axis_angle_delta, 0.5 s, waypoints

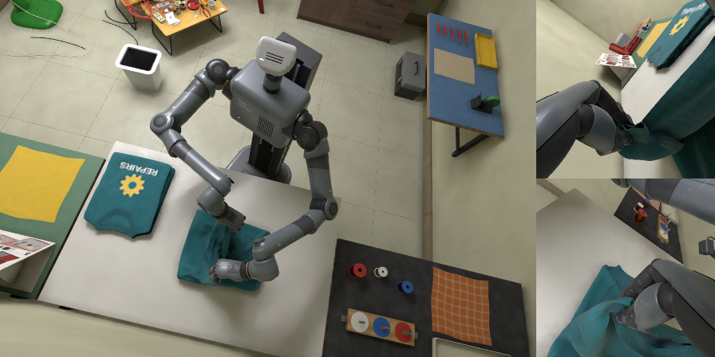R 484 153 165, 3 -11 -99, -18 98 -12, 1, tips 16 36 124, 24 54 125, 6 53 126, -13 48 121. L 672 227 169, 37 -16 -92, -36 88 -30, 0, tips 12 -38 123, 24 -49 124, 6 -54 128, -13 -48 121. Base. Camera 729 307 1324, -38 -11 -92, -56 82 13

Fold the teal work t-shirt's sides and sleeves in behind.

right position: -1.7 4.3 -4.5; rotation: -0.79 -0.15 0.60 4.5; gripper: 0.0; thumb: 0.8 4.4 -2.5; index: -0.2 -2.5 -1.3; middle: 0.0 -1.5 -0.8; ring: 0.0 0.0 0.0
left position: -1.7 4.3 -4.5; rotation: -0.07 -0.05 -1.00 2.6; thumb: 1.1 -4.0 -2.3; index: -0.2 2.3 -1.2; middle: 0.0 1.9 -1.1; ring: -0.1 -0.1 0.0
base: 0.0 0.0 0.0
